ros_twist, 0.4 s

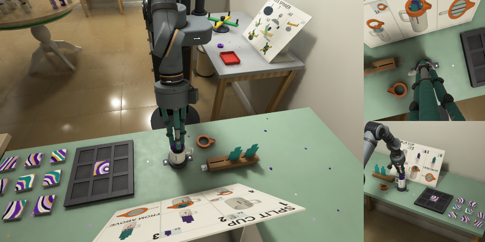R 700 -90 942, 38 0 -92, 46 -87 20, 24. Camera 1018 -137 1427, -63 12 -76, 19 98 0

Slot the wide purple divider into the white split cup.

twist: {linear: {x: 0.000, y: 0.000, z: -0.047}, angular: {x: 0.00, y: 0.00, z: 0.00}}
gripper: {position: 0.018}
